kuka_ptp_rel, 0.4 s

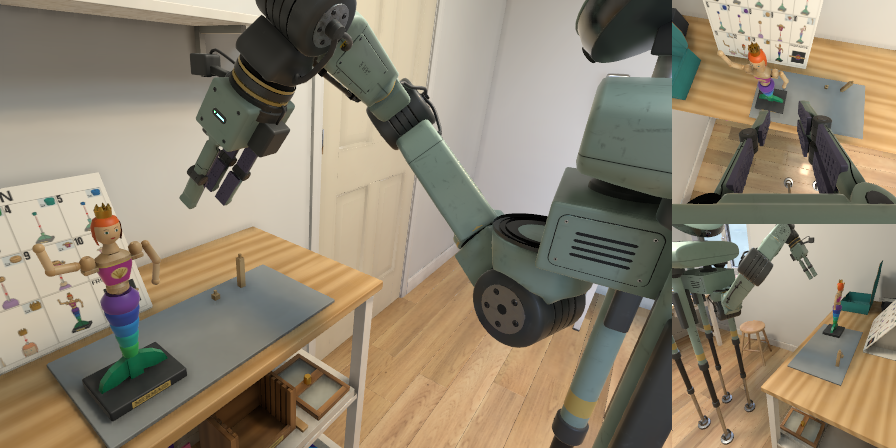R joints 27 124 -53 109 -80 107 85, 593 243 346, 57 5 -82, 9 -100 0, 35. Torso joints 601. Base. Camera 214 548 498, 48 -79 -39, -84 -54 5

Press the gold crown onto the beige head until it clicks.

END
